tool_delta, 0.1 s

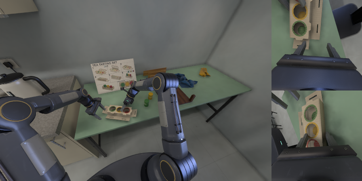R -109 634 455, -51 79 -34, 12 46 88, 63. L -260 606 384, 37 93 -1, -14 5 -99, 73. Camera 670, 0 69 73, 100 0 0

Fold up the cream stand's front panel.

R499501500503499502499 L516531507502495501460
